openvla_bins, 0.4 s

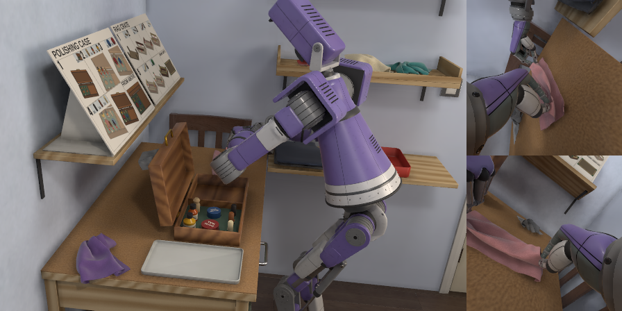R -12 -34 2073, -53 78 32, -85 -48 -23, 0, tips 15 41 123, 17 55 124, 7 45 63, -10 43 56. L -4 40 1898, -51 80 31, 9 42 -90, 0, tips 15 -41 123, 19 -54 124, 6 -45 63, -10 -43 56. Base. Camera 826, 5 -92 -39

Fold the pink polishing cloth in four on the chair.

134 136 131 127 128 129 0 128 128 128 128 128 128 128 128 128 128 128 128 135 136 132 124 129 134 0 128 128 128 128 128 128 128 128 128 128 128 128 128 128 128
